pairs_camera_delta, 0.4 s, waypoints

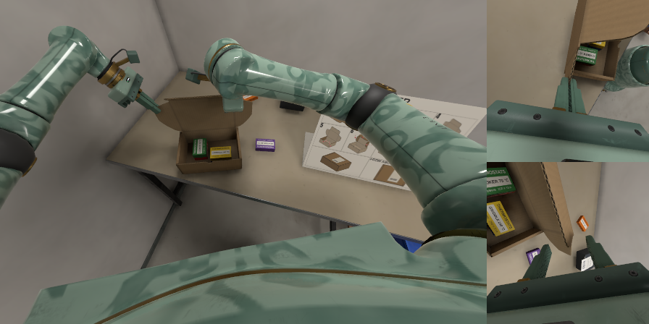R -33 -197 486, -5 -19 98, -6 -98 -19, 62. L -294 -180 548, 49 42 77, 9 85 -52, 2. Base. Camera 1350, 0 -52 -85

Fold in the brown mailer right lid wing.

R: position x=+45 y=-8 z=+6 rotation rx=-16.4 ry=-1.2 rz=-0.4 grip=+3 | L: position x=+0 y=+0 z=+0 rotation rx=+0.0 ry=-0.1 rz=+0.1 grip=-2
